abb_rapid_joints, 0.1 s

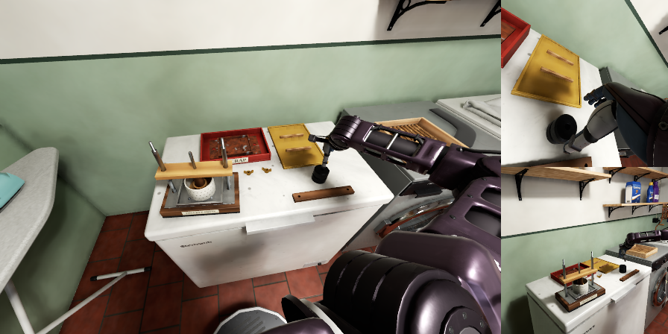R joints 124 96 -134 106 48 -67 72, 401 -514 121, 0 0 -100, 65 -76 0, 78, tips 12 -6 105, 18 85 106, 3 85 106, -11 85 102, -23 82 89. Torso joints 703. Base. Head -30 46. Camera 119 -44 574, 60 -34 -73, -50 -86 0
MoveAbsJ [124.1,96.0,-133.6,106.4,48.5,-66.8,71.6], vmax, fine, tool0;
g_MoveTo 77.7;
Set_thumb [12.2,-5.6,104.5];
Set_index [17.5,84.6,105.7];
Set_middle [3.2,84.8,105.5];
Set_ring [-11.0,85.3,102.2];
Set_little [-23.2,82.5,88.6];
Set_torso [702.6];
Set_base [0.0,0.0,0.0];
Set_head [-30.2,46.5];

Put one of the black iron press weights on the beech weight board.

MoveAbsJ [110.7,95.7,-125.3,106.1,46.8,-62.5,75.0], vmax, fine, tool0;
Set_thumb [12.2,-5.7,105.2];
Set_middle [3.2,85.0,105.5];
Set_ring [-11.0,85.5,102.2];
Set_little [-23.5,83.9,87.7];
Set_torso [699.9];
Set_base [-0.2,0.0,0.0];
